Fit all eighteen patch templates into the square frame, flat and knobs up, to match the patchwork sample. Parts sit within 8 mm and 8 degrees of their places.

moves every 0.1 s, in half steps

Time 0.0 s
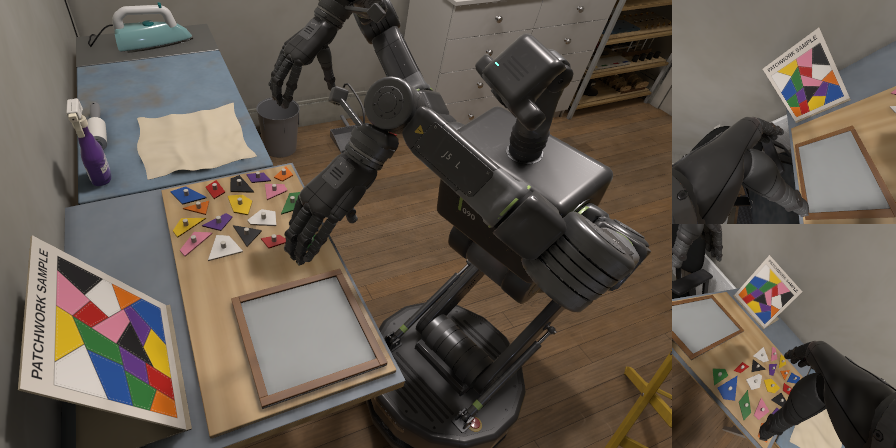C545 R492619466500600500420500439096t515488623i521606624m504606625r487607622l472604602e531610545 L502630380500600500579500561096t515512623i521394624m504394625r487393622l472396602e580606347

R504498499 L502498499
Rm500498500
Ri498500500m500481499r500489501l500498501
Ri496500500m500456485r500458494l502476507 L504498499
Ri495500500m502444462r502436467l506446496
Rm502458456r503448447l507438468
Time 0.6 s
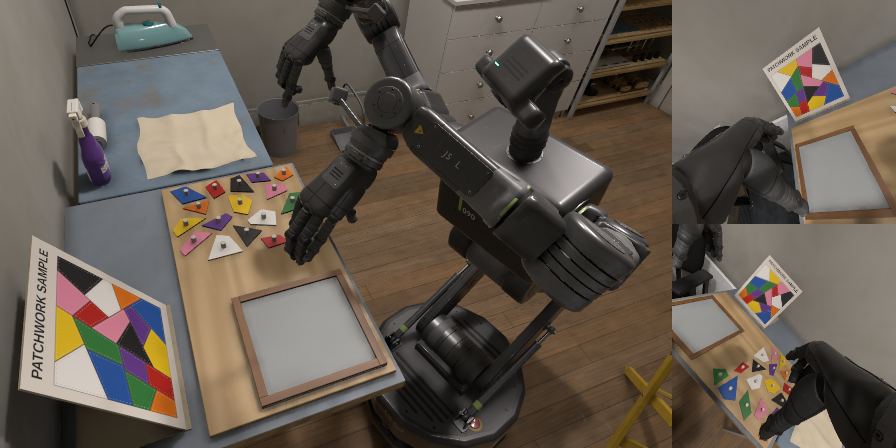C545 R492619466500600500420500439077t515488623i517605624m505553600r488551604l476564606e531610545 L502630380500600500579500561096t515512623i521394624m504394625r487393622l472396602e580606347

Ri498500500m502481468r502475456l504461454
Rl502488462
Rm500499493
Rm500500495r500501495l501501494
R503492501r500500498l500500498 L504492501e494502502
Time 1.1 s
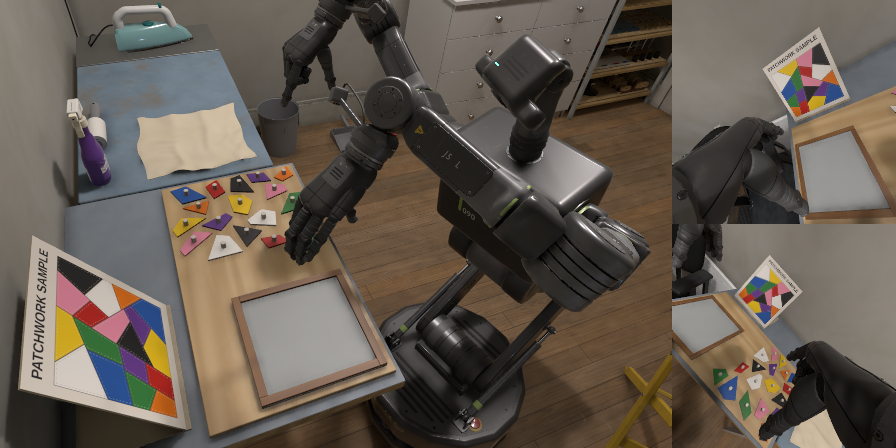C545 R492619466500600500420500439072t515488623i516605624m506543576r490539570l479539561e531610545 L502630380500600500579500561096t515512623i521394624m504394625r487393622l472396602e580606347

R505478502r500500498e508480504 L505476502e488506502
R507458502499500503500r500500498e513458506 L507458502499500503500e483502506
R509442501r500500498e517440507 L507442502e482494510
R506434500r500501499e518432502 L506434500e484484516
R504442501r500501499e513436502 L504442501e487482517
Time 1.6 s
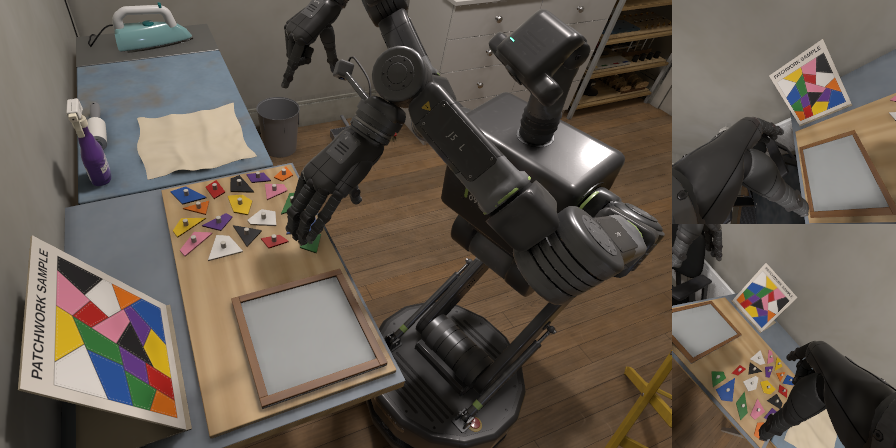C545 R493608467499600499420499439072t515488623i516605624m506544574r490540567l478539560e534600546 L502618380499600500579501561096t515512623i521394624m504394625r487393622l472396602e577605348

R501448497e511440502 L500450500e489478517
R499456498e508446504 L499458498e494476513
R499456496e507446502 L499456496e494476513
R499456496e505448502 L501458496e492480513
R501456496e505448502 L499458498e488484515
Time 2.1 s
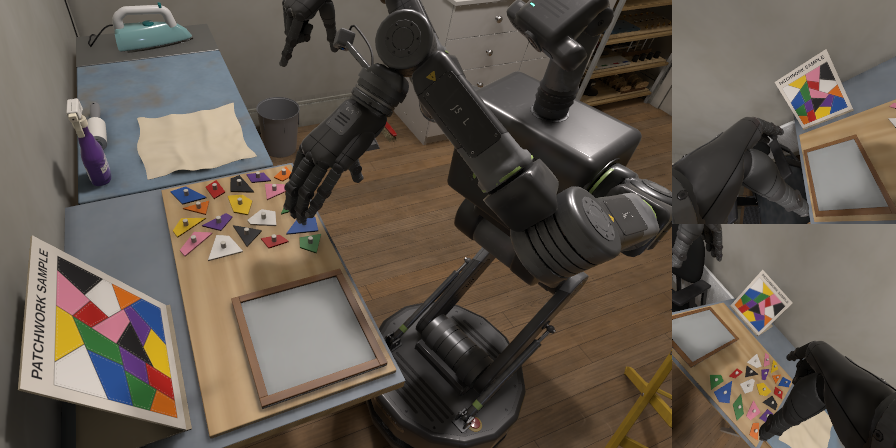C545 R492598466499600499421499439072t515488623i516605624m506544574r490540566l478539560e536586546 L502609380499600499579501561096t515512623i521394624m504394625r487393622l472396602e576599351

R499464498502500499500e501452504 L499468496502500499500e486492513
R499480496e499468504 L499482496e483506512
Le484516510
hold
hold
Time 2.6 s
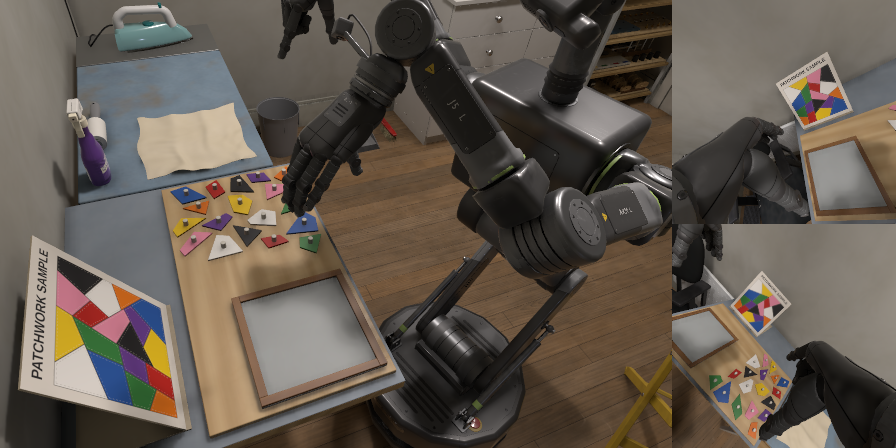C545 R492594466500600500421500439072t515488623i516605624m506544574r490540566l478539560e536579547 L501605380500600500579500561096t515512623i521394624m504394625r487393622l472396602e573601353

hold
hold
Rt500504501i500497501 L518498490e514490485
Rt500509501i499491501 L534498476e531480466
Rt500511501i500489501 L563496455e561472437
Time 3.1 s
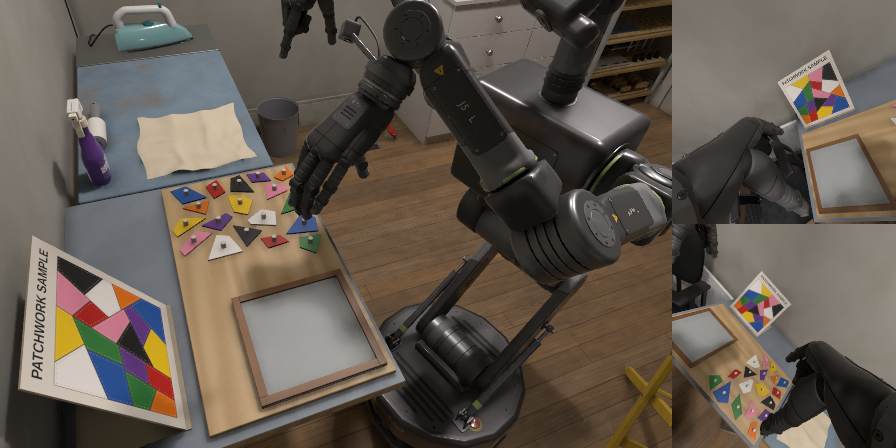C545 R492594466500600500421500439066t515492624i515602625m506544574r490540566l478539560e537579547 L504605378500600500579500561096t515512623i521394624m504394625r487393622l472396602e576599350

Rt500513500i500488500 L587496438500500500500e585466422
Rt500512500i500487500 L609496424e616456412
Rt500513500i500487500 L618498419e636456415
Rt500514500i500487500 L624496417e652454427
Rt500513500i500487500 L622498418e646478437
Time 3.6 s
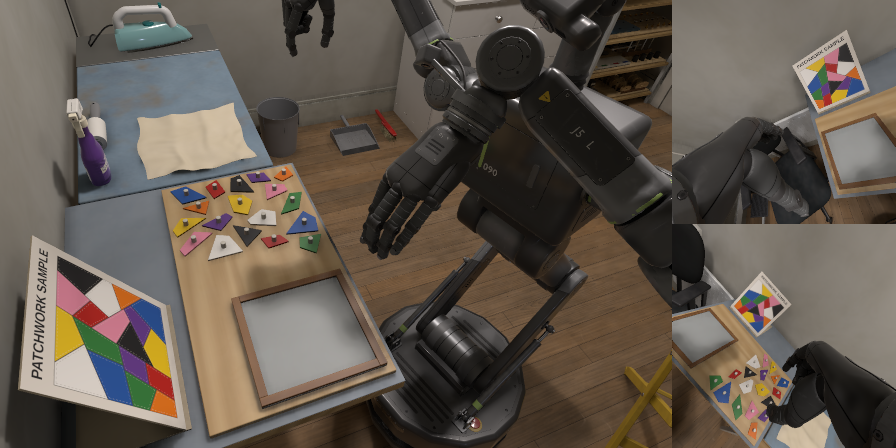C545 R492594466500600500421500439033t515514624i515579625m506544574r490540566l478539560e537579547 L531605360499600500579501561096t515512623i521394624m504394625r487393622l472396602e603590331

Rt500511500i500488500 L621498416e635504445
Rt500509500i500494500 L619498417e624526453
Rt500507500i500496500 L621498414e624538460
Rt500502500i500497500 L621498414e625542470
R501496497500500500500t500499500i499500500 L612498421e614540482
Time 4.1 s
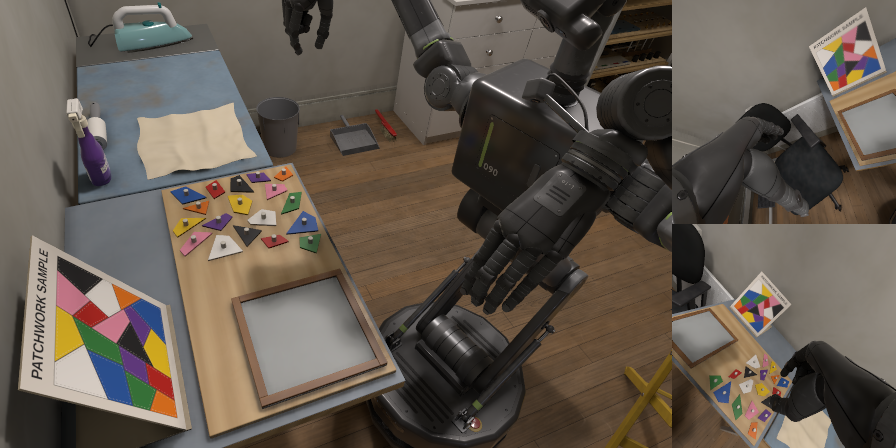C545 R492594466500600500421500439017t515524624i516570625m506543574r490540566l478539560e536580547 L559605341499600500580501561096t515512623i521394624m504394625r487393622l472396602e635596321

Rt500507498i500492498m500500499r500500499l501500499 L604498428e604540490
Rt500502500i500498500m500500501r501500500l501500500 L579498446e577530497
Rt501507499i501493499m500500499r500500499l500500499 L552498461
Rt501512497i502488497m500500497r500500497l500500498 L524500479499500498500
Rt500498501i500502501m500500501r500500501l500500501
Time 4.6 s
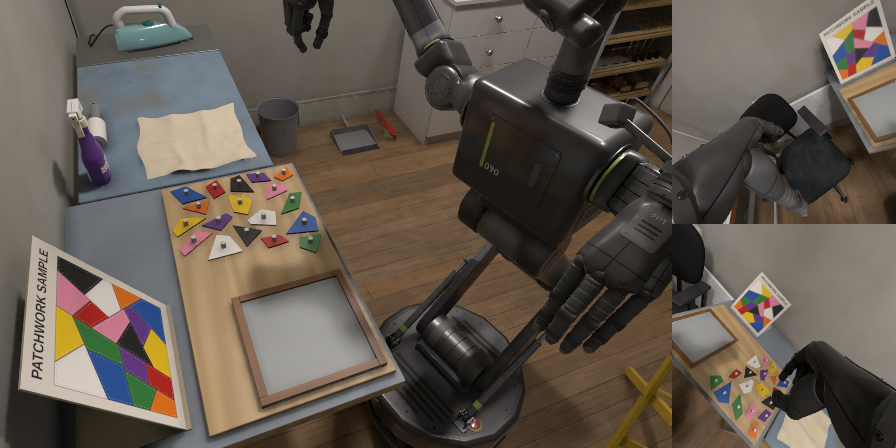C545 R492594466500600500421500439002t516534622i517559623m506543572r490540564l479539558e536579547 L574605331500600500579500561096t515512623i521394624m504394625r487393622l472396602e652602320

Ri499506501m500500502l500500501
Rr500500502
hold
Rt500499500 L500498500
hold
L500496500
R499498498
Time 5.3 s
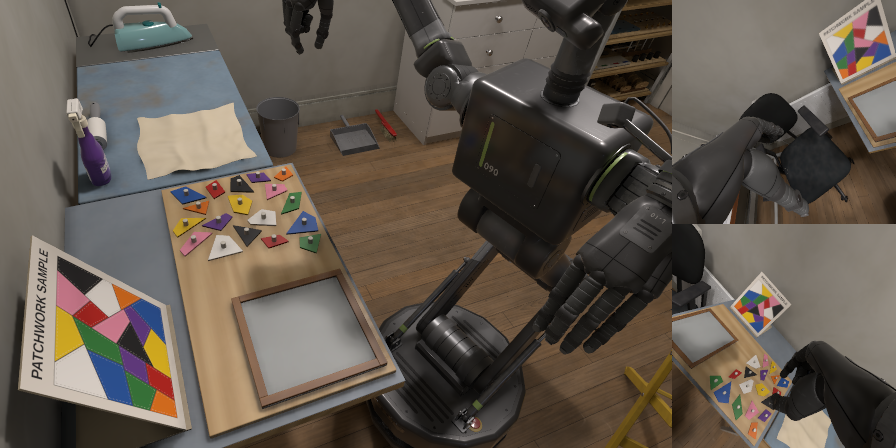C545 R492594466500600500421500439015t515526625i515568625m506543575r490540566l478539560e536579547 L574605331500600500579500561096t515512623i521394624m504394625r487393622l472396602e652602320

hold
hold
hold
R498498501
R490496508498500501500
R477494519494498502500
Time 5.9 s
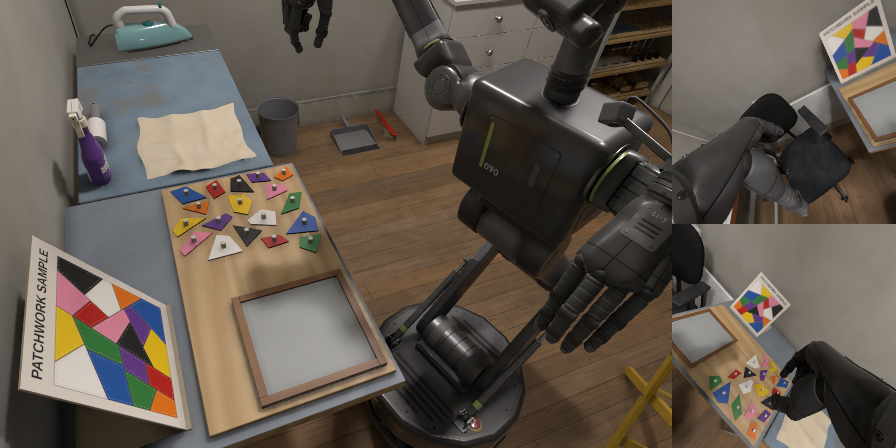C545 R491593467500600499421499439015t515526625i515568625m506543575r490540566l478539560e536580547 L574605331500600500579500561096t515512623i521394624m504394625r487393622l472396602e652602320

R459492535490498501500
R440494554488496502500e484550522
R423500571487494505500e481562524
R408512582487492505500e474574524
R396528591487492505500e464588519
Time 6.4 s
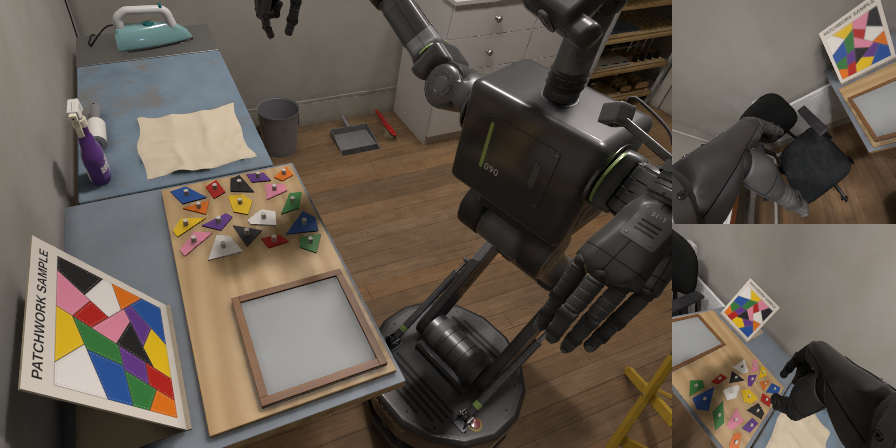C545 R475594481498599489424491436015t515526625i515568625m506543575r490540566l478539560e532592552 L574605332500600500579500561096t515512623i521394624m504394625r487393622l472396602e652602320

R388552591486490503500e457596511
R382578587489486504500e449608500
R380604571492482503500e443610488
R382628551496478501500e435608470
R387646522500474500500e430604456
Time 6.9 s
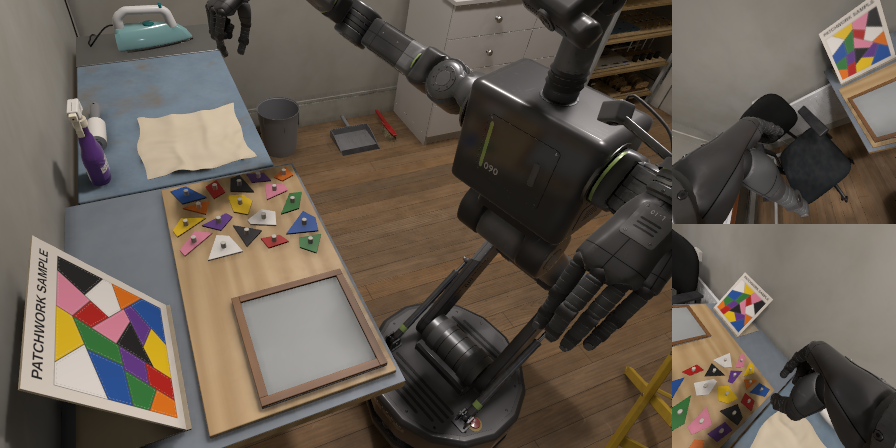C545 R447616498499598480433484427015t515526625i515568625m506543575r490540566l478539560e520617551 L574605332500600500579500561096t515512623i521394624m504394625r487393622l472396602e652602320

R398658493504468499500e431596439
R411658463507462502500e430584427
R425654437511458502500e430572414 L501500496
R440640419514456504500e437556408
R456624407514456504500e442544404
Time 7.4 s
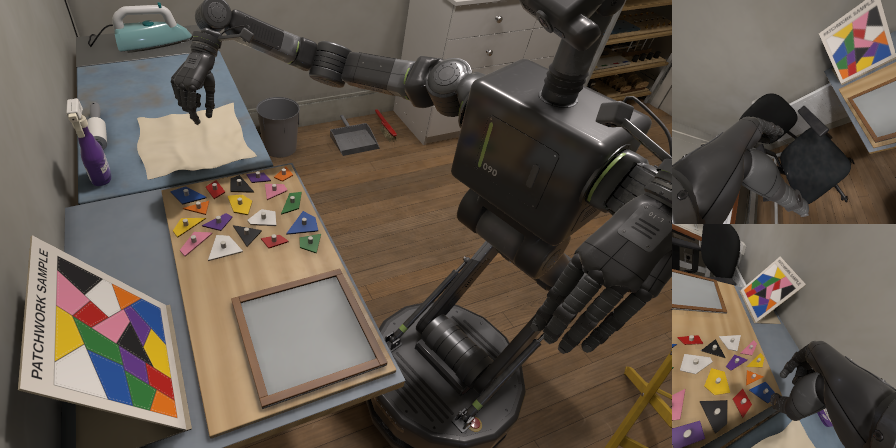C545 R430649488504599485456489411015t515526625i515568625m506543575r490540566l478539560e504636533 L574605332500600500579500561096t515512623i521394624m504394625r487393622l472396602e652603320

R468604405515456506500e451530407
R480584410515460507500e458520415
R487564418513462508500e467510423
R493546430511468507500e476504436
R497532448508476506500
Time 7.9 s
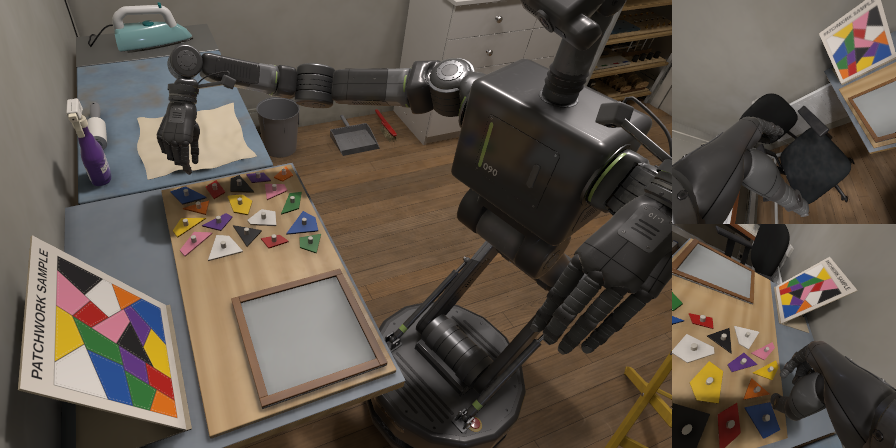C545 R424670467502600498490498401015t515526625i515568625m506543575r490540566l478539560e494641513 L574605331500600500579500561096t515512623i521394624m504394625r487393622l472396602e652602320

R499518466506484504500
R500506483
hold
hold
R503498501
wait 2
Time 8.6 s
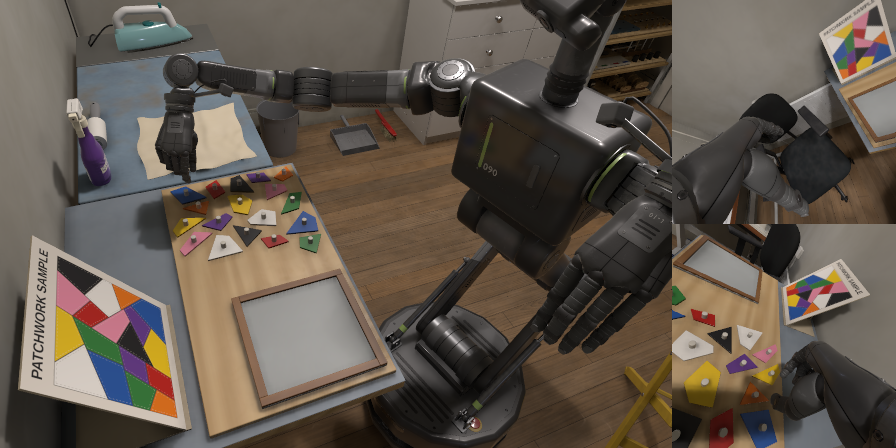C545 R424672464500600500495500400015t515526625i515568625m506543575r490540566l478539560e493641509 L574605331500600500579500561096t515512623i521394624m504394625r487393622l472396602e652602320

hold
R503496501
hold
R504496501
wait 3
R503508501
R503520501
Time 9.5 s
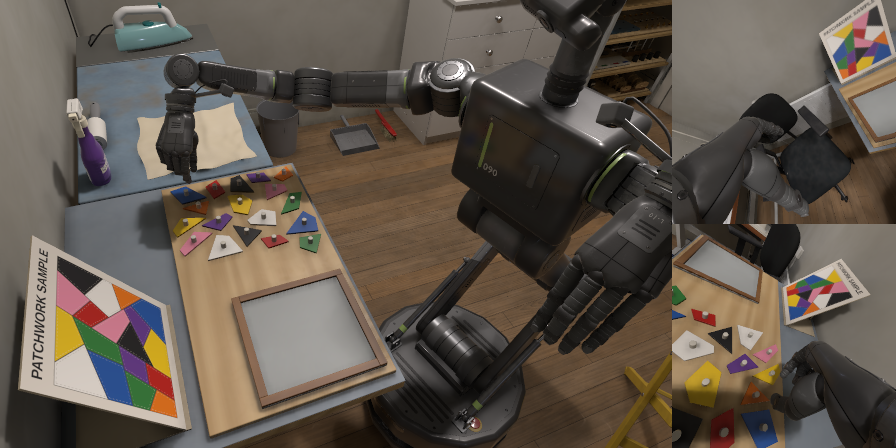C545 R424673464500600500495500400015t515526625i515568625m506543575r490540566l478539560e493641509 L574605331500600500579500561096t515512623i521394624m504394625r487393622l472396602e652602320

R503542501
R500558500501498502500
R500570500
R500568500
R503554501
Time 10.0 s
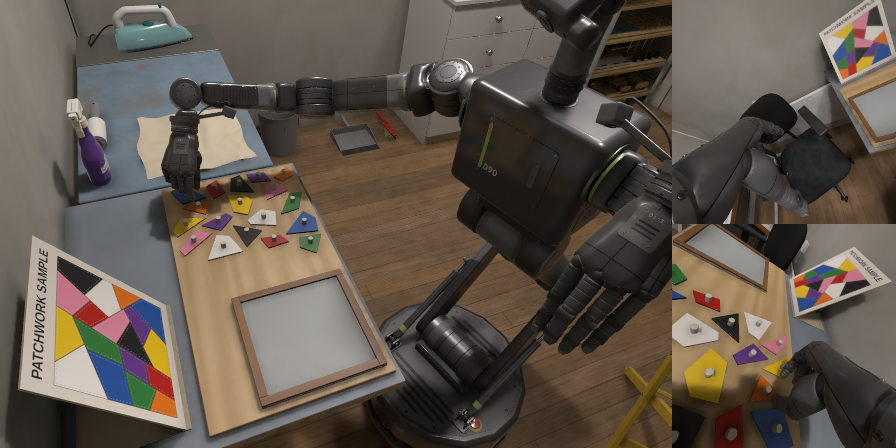C545 R424686464500600500496500400015t515526625i515568625m506543575r490540566l478539560e495647509 L574605331500600500579500561096t515512623i521394624m504394625r487393622l472396602e652602320

R503536501
R503518501
hold
R502498499
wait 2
R504508499t500506500i500497501
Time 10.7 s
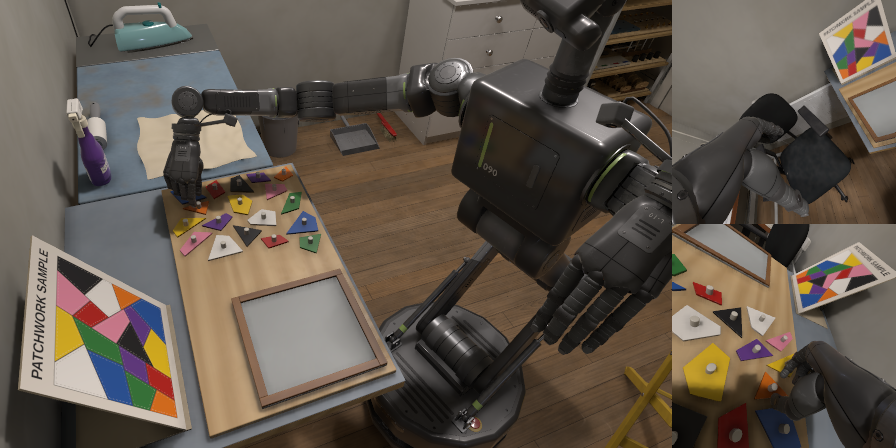C545 R424691464500600500496500400015t515526625i515568625m506543575r490540566l478539560e495649509 L574605331500600500579500561096t515512623i521394624m504394625r487393622l472396602e652602320

R506518498
R506522498t500506500i500496500
R502516499t500505500i500493500
R502508499t500505500i500493500
Rt499505500i500494500
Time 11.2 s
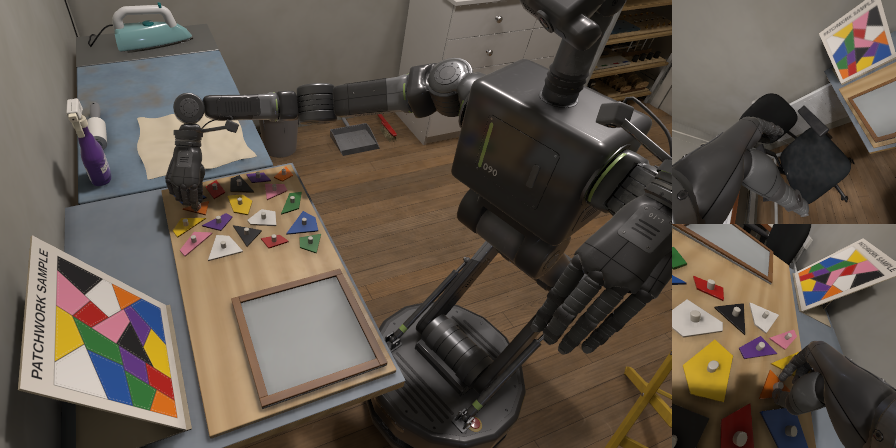C545 R425695464500600500496500400003t515534625i516561626m506543575r490540566l478539560e496650508 L574605331500600500579500561096t515512623i521394624m504394625r487393622l472396602e652602320

R503500501t500505500i501493500
Rt500503499i500496499
Rt501506497i501492497m500500497r500500498l501500498
Rr500500497
Rt501509498i502491498m500500497r500500497l501500497
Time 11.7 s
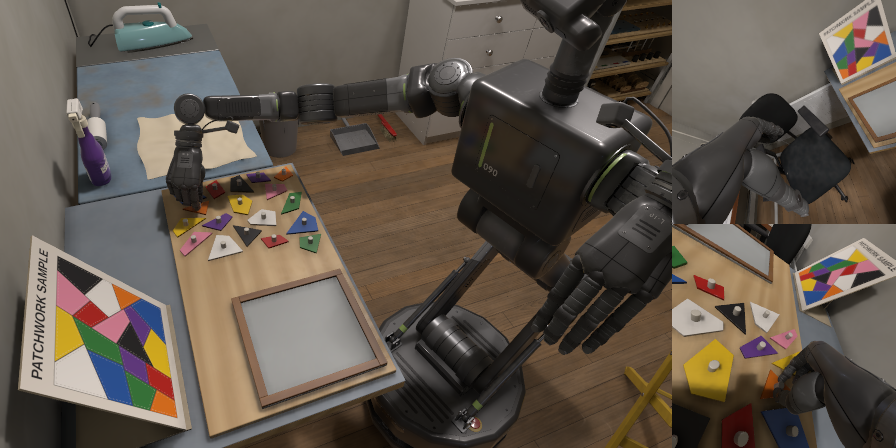C545 R425696464500600500496500400001t515535624i516558626m506544573r490540565l479539558e496650509 L574605331500600500579500561096t515512623i521394624m504394625r487393622l472396602e652602320

Ri501492498m500500497r500500497
R502492499m500500497r500500497l500500498
R502488499
R502476499m500500497r500501498l500501498
R504466499500504500500
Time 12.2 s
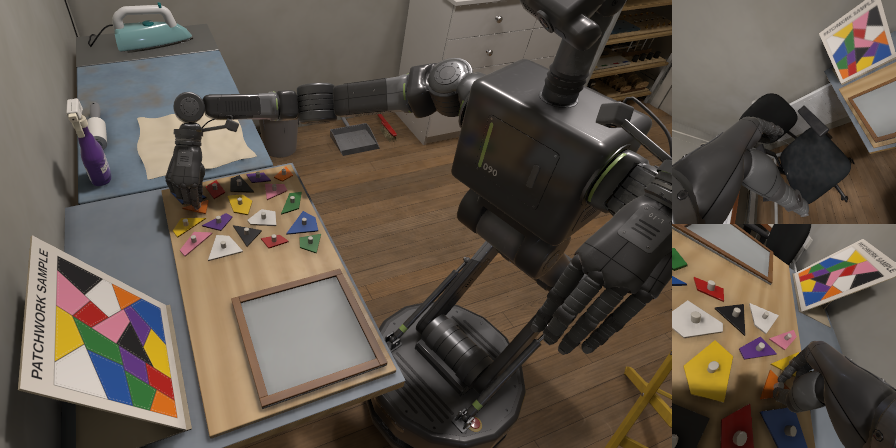C545 R425694464500600500496500400000t515536625i516558626m506544569r490540561l479539555e496650509 L574605331500600500579500561096t515512623i521394624m504394625r487393622l472396602e652602320

R509460490500510500500
R521460482500520500500m500500498r499501499l500501499
R537466466500538500500e528508562
R553474452500556500500
R567484437500568500500
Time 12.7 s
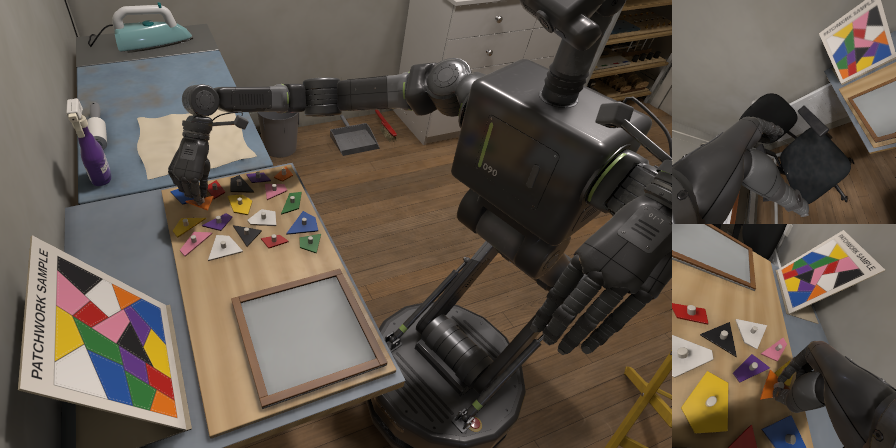C545 R430686459500600501473501404000t515536625i516558626m506544566r490541559l478541554e500651519 L574605331500600500579500561096t515512623i521394624m504394625r487393622l472396602e652602320

R575490430497574499500
R576494427497576499500
R576498425497578499500
R576498425498580501500
R575498423498582501500
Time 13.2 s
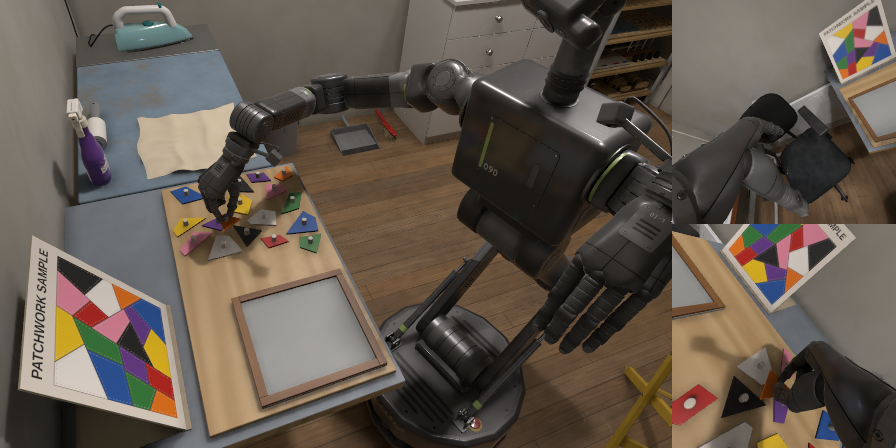C545 R448686443500600501423501436000t515536625i516558626m506544566r490541559l478541554e504653525 L574605331500600500579500561096t515512623i521394624m504394625r487393622l472396602e652602320

R574496426498582501500
R574496426500582500500
R574498426500582500500
R574496426500582500500
R563496438499570498500e482508381
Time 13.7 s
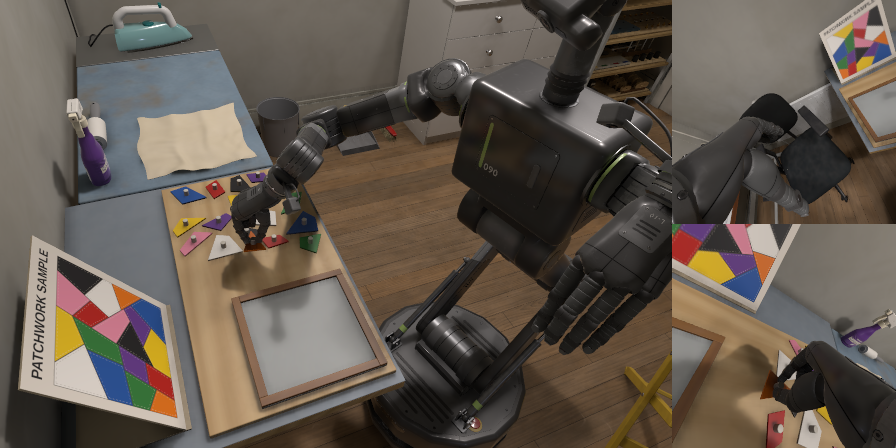C545 R465685425500600499400500497000t515536625i516558626m506544566r490541559l478541554e501665500 L574605331500600500579500561096t515512623i521394624m504394625r487393622l472396602e652602320

R552496448501554497500e460446421
R538498464502542499500e444392454
R533500472502538499500e449380456
R540500467499544498500e460376438
R551500453499556498500e474376407
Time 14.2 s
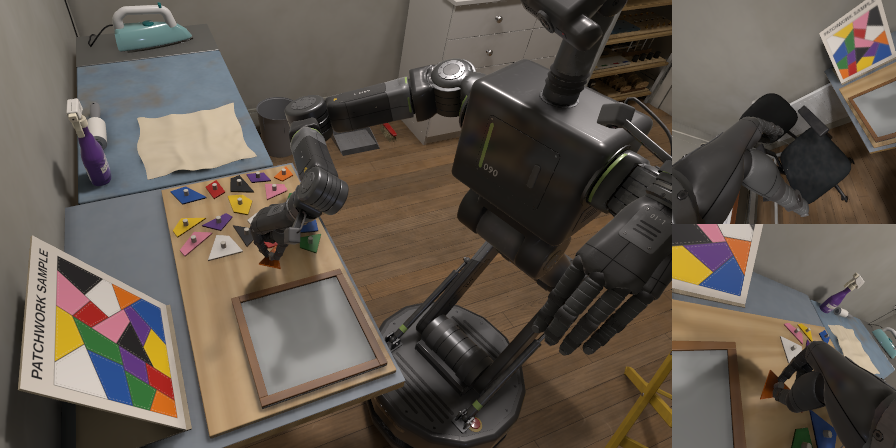C545 R475685416500600500405500531000t515536625i516558626m506544566r490541559l478541554e491645484 L574605331500600500579500561096t515512623i521394624m504394625r487393622l472396602e652602320

R563500443499568498500e492384378
R564500440502572499500e511410373
R561506445502566499500e524440384
R547510458500550500500e524466416
R531516474500534500500e519482445
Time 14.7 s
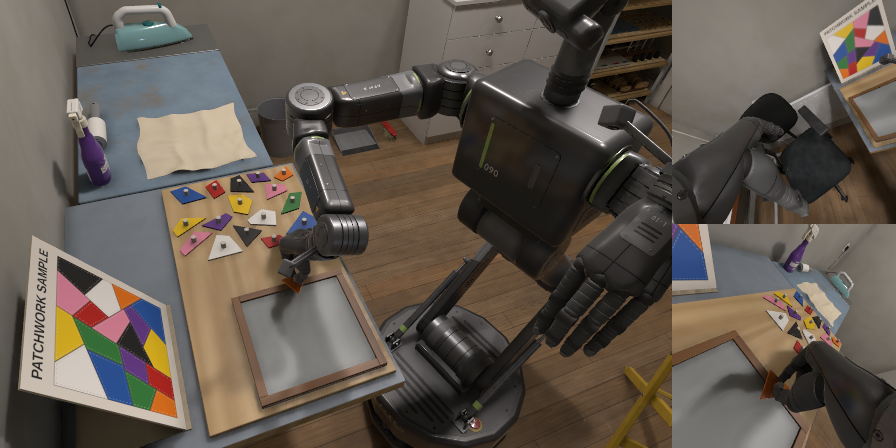C545 R490687402500600501436499577000t515536625i516558626m506544566r490541559l478541554e493626458 L574605330500600500579500561096t515512623i521394624m504394625r487393622l472396602e652602320

R514520491e510492473
R506522498499506498500e506498485
R501514502e501500497
hold
hold
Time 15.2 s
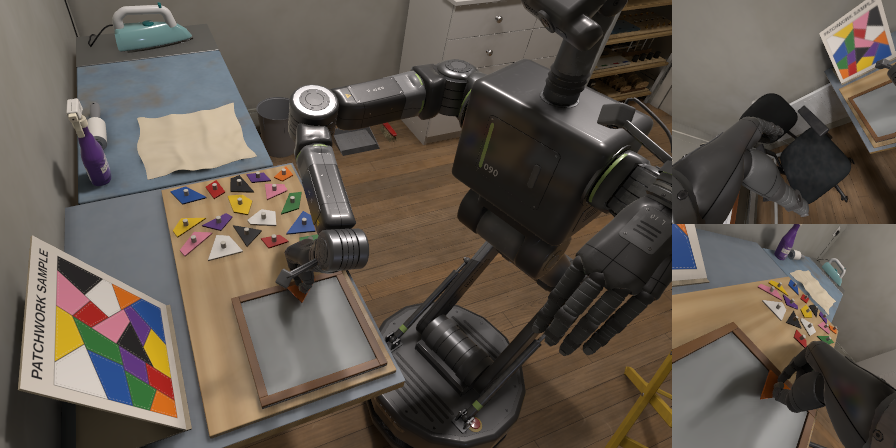C545 R492691401500600500442500581000t515536625i516558626m506544566r490541559l478541554e495625454 L574605331500600500579500561096t515512623i521394624m504394625r487393622l472396602e652602320

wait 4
R499500504
hold
hold
R499498503
hold
hold
R501502502500502500500
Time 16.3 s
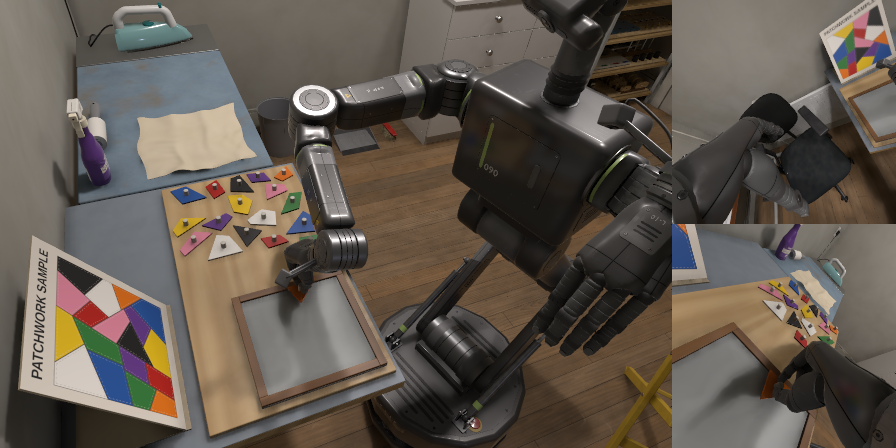C545 R491691401500600500442500581000t515536625i516558626m506544566r490541559l478541554e495625454 L574605331500600500579500561096t515512623i521394624m504394625r487393622l472396602e652602320

R503506501498506501500e503496490
R503512501498508501500e503492490
R501512502e503488490
R499508504t502509498e501490497
R498504507e501488497
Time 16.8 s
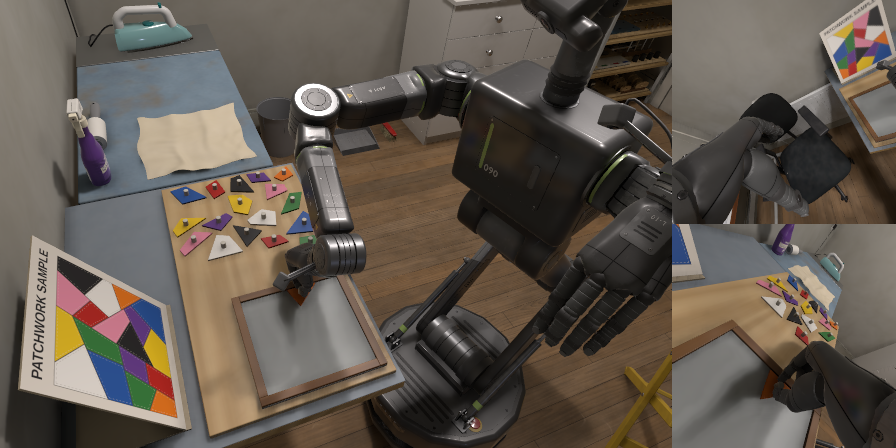C545 R491694401500600500445500583000t515536625i516558626m506544566r490541559l478541554e495624453 L574605331500600500579500561096t515512623i521394624m504394625r487393622l472396602e652602320

R499502509e500486500
R498502507e501486497
Re501490497
hold
hold
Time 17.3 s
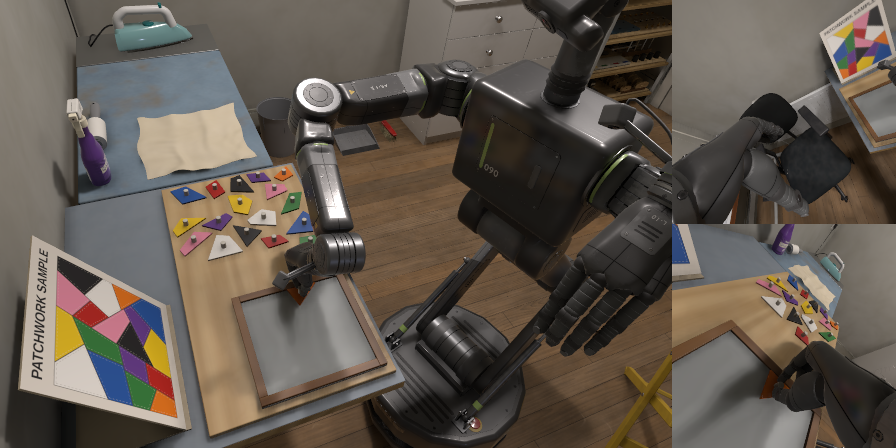C545 R491694401500600499445500583000t516535625i516557626m506544566r490541559l478541554e495621453 L574605331500600500579500561096t515512623i521394624m504394625r487393622l472396602e652602320

hold
Rt501506498i501495499
R499498504t500501500i500499500e502488495
Rt500499500i500501500e504482492
R501494504t500499500i500502500
R501488502t500499500i499502500
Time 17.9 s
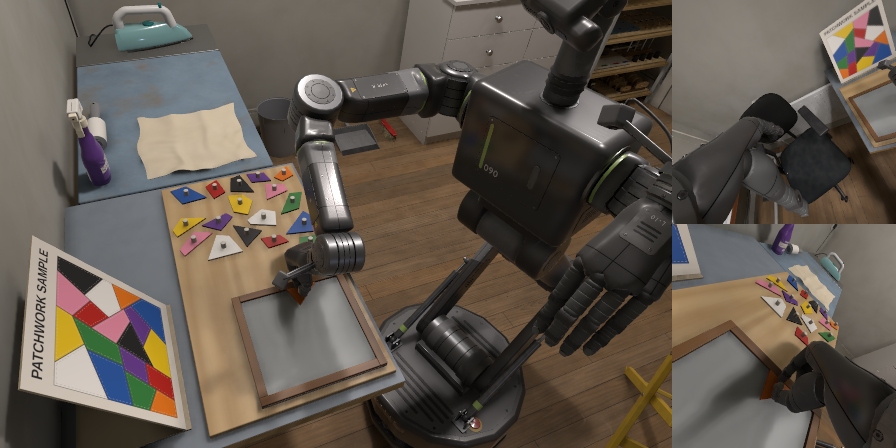C545 R491694402500600500445500583004t516533626i516559626m506544566r490541559l478541554e496618452 L574605331500600500579500561096t515512623i521394624m504394625r487393622l472396602e652602320

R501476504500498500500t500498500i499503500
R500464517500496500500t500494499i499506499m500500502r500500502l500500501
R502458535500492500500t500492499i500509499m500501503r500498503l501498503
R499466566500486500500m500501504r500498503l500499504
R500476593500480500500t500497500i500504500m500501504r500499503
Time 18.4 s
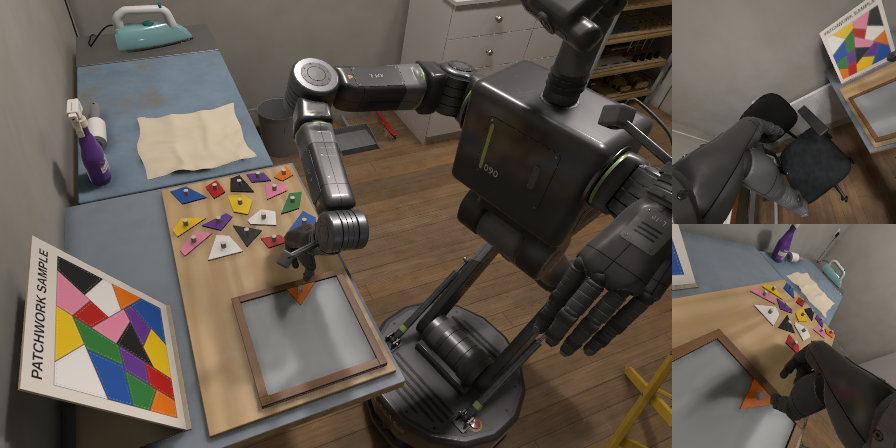C545 R491686409500600500439500579016t515526625i516568625m506545569r490540562l478540557e494614459 L574605331500600500579500561096t515512623i521394624m504394625r487393622l472396602e652602320

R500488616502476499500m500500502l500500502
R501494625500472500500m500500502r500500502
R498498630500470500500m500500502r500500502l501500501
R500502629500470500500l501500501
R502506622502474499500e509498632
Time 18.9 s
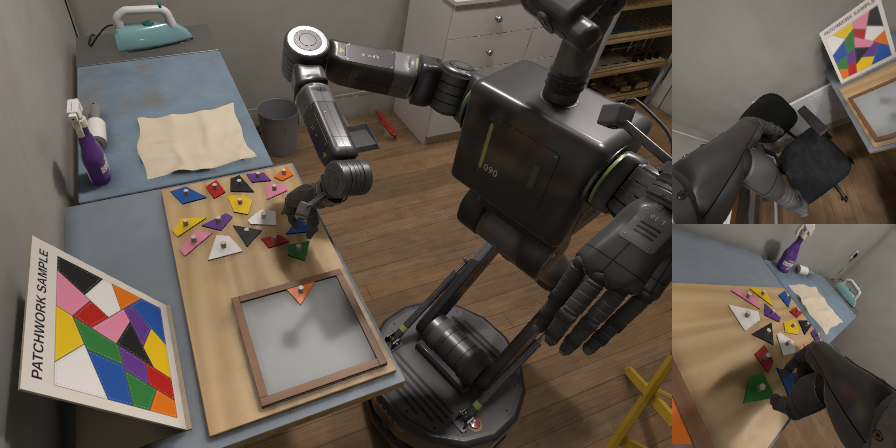C545 R490686435500600499424500565016t515525625i515568626m506545572r490540565l479540559e489611489 L574605331500600500579500561096t515512623i521394624m504394625r487393622l472396602e652603320

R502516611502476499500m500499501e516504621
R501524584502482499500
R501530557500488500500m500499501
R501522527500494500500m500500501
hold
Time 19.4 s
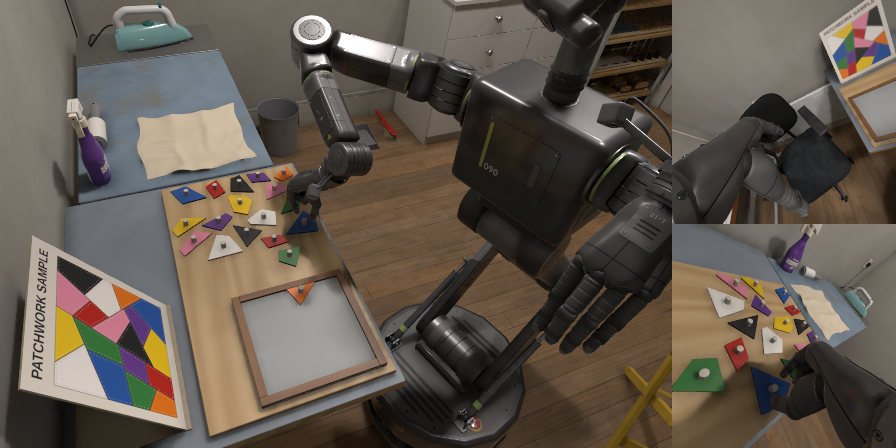C545 R490691454500600500416500554016t515525625i515568626m507544574r490540565l479540559e492613509 L574605331500600500579500561096t515512623i521394624m504394625r487393622l472396602e652602320

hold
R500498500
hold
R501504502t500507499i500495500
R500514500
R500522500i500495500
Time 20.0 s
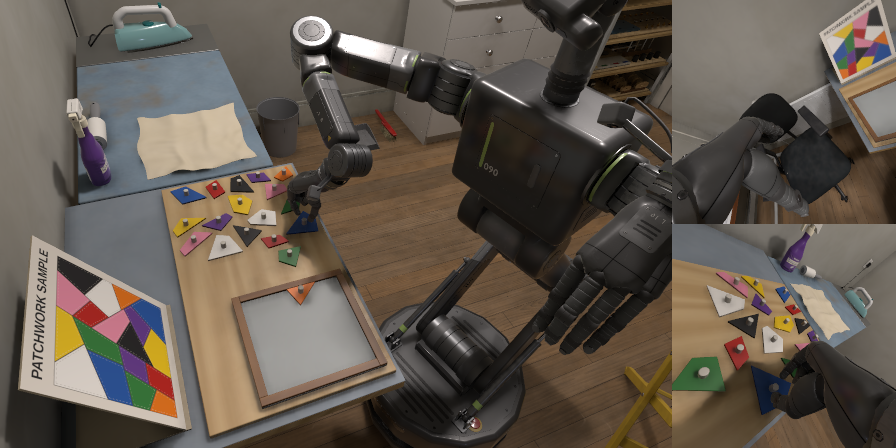C545 R490692454500600500416500554012t515528625i515566626m507544574r490540565l479540559e492614509 L574605331500600500579500561096t515512623i521394624m504394625r487393622l472396602e652602320

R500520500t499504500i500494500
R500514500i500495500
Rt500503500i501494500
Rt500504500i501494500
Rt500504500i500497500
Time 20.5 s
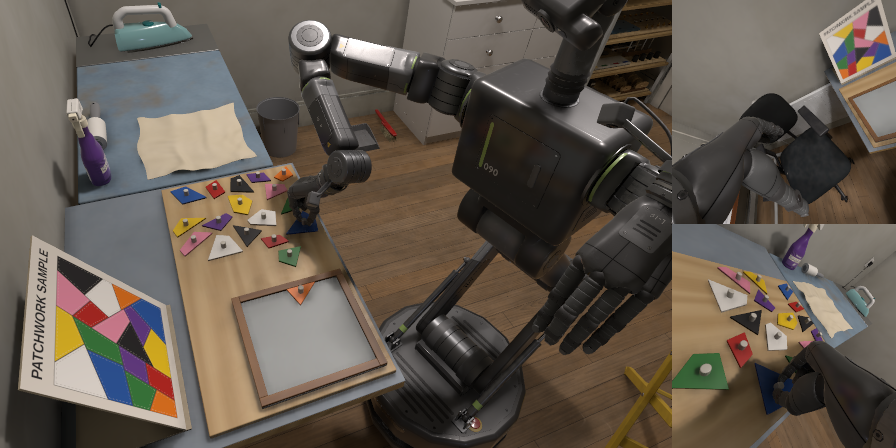C545 R490695454500600500416500554002t515534624i516558626m507544574r490540565l479540559e491616508 L574605331500600500579500561096t515512623i521394624m504394625r487393622l472396602e652602320

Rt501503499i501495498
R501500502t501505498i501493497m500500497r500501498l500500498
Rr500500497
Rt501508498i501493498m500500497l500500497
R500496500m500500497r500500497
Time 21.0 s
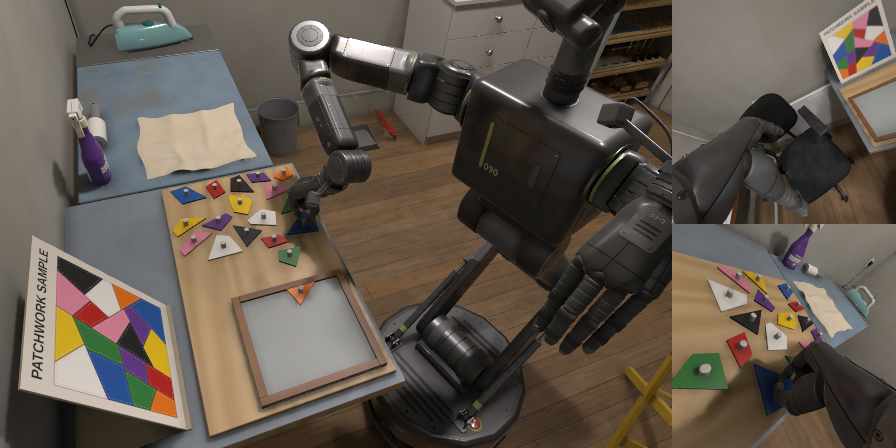C545 R490696454500600500416500554002t515534624i516557625m507544571r490540563l478540557e492616508 L574605331500600500579500561096t515512623i521394624m504394625r487393622l472396602e652602320

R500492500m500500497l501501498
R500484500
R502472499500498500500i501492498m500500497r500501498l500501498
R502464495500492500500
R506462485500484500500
